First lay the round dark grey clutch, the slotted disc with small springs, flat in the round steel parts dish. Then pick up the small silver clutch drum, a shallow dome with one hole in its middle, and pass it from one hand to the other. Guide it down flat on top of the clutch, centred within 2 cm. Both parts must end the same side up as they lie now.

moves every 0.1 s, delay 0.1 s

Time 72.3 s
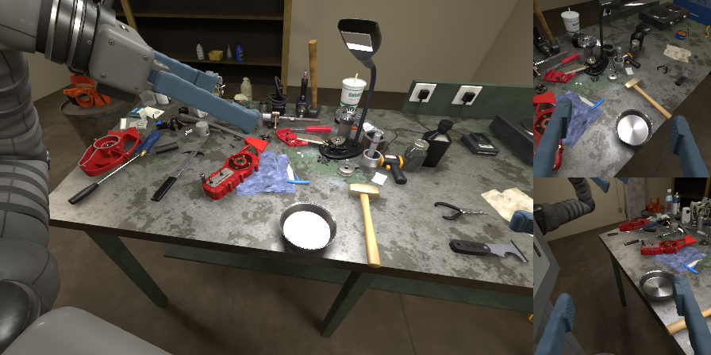C542 R575562281415532543545500589124e629614212 L488537334569557545553504415124e390560328

hold
L500505507500499500500
L501511517499498500493
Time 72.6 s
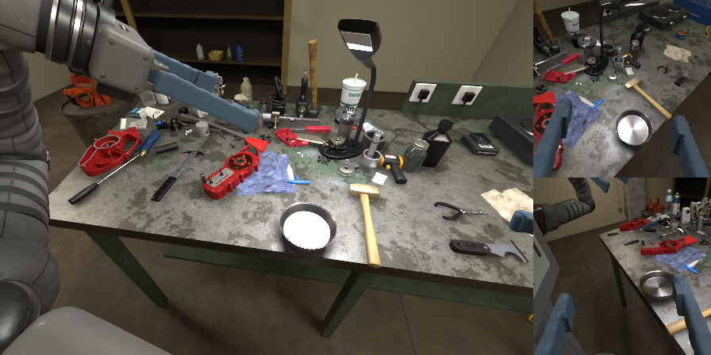C542 R575562281415532543545500589124e629614212 L488538335568557546553504415124e390560328

L502521532499497500500
L504528544499495501490
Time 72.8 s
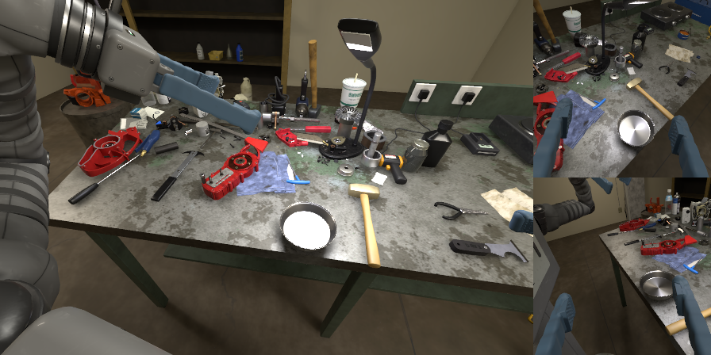C542 R575562281416532543545500589124e629614212 L488540338568557546554504416117e389563327

L504533552499494501500
L504535556499493501496
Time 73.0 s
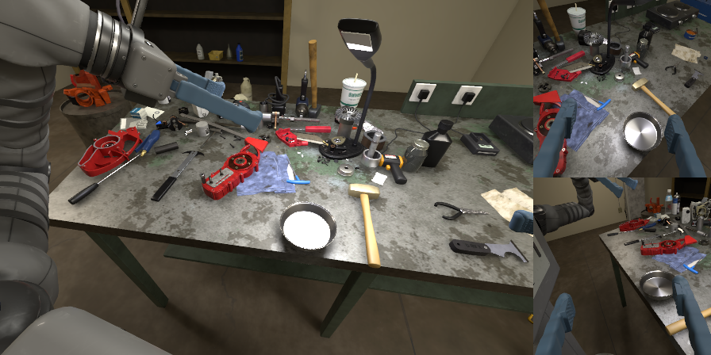C542 R575562281416532543545500589124e629614212 L489545347566558548556503418113e388567326

L504536557499494501500e502527495
L504537558499493501496
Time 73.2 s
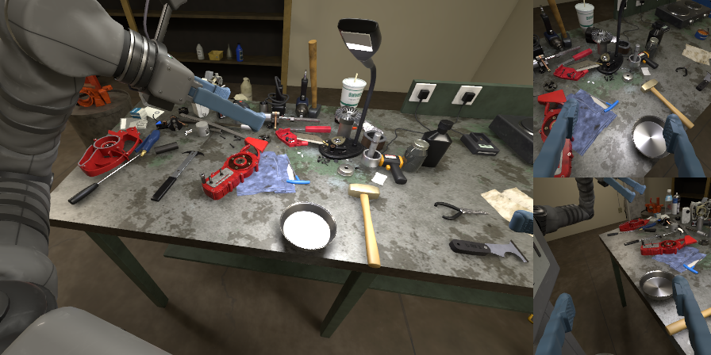C542 R575562281416532543545500589124e629614212 L489551356564559549559503420109e388571324

L505537558499493501500
L505537558499493501495
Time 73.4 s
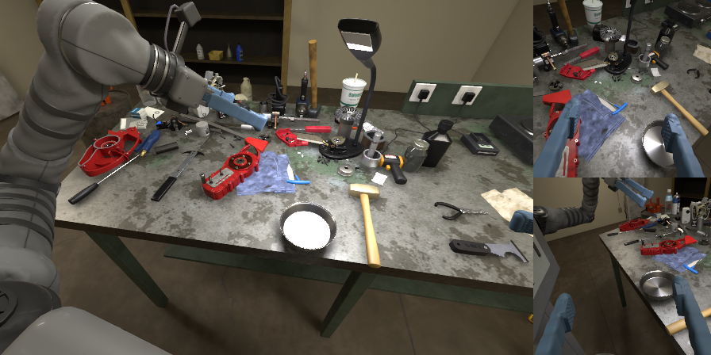C542 R575562281416532543545500589124e629614212 L490558366562560551562502422105e389575325

L504537558499493500500
L504537558499493500496
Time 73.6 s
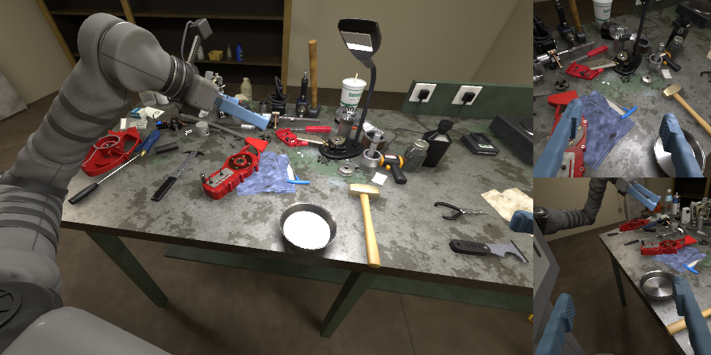C542 R575562281416532543545500589124e629614212 L491565378559561553565502424096e391578325

L504537558499493500500
L505537557499493501496
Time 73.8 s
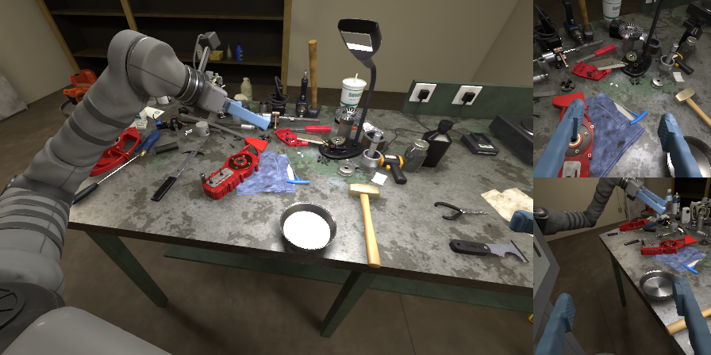C542 R575562281416532543545500589124e629614212 L492570386558561554568501426096e393581325

L505537557500493501500e523519508
L505536558500493501496e526519509
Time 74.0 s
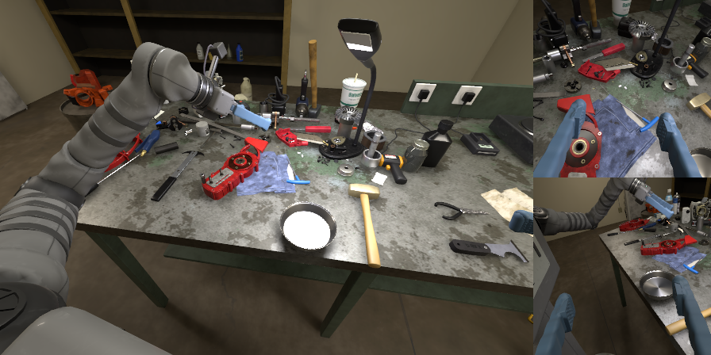C542 R575562281416532543545500589124e629614212 L492576395555562555570501429092e396584327

L505537558499493501500
L504537558499493501496
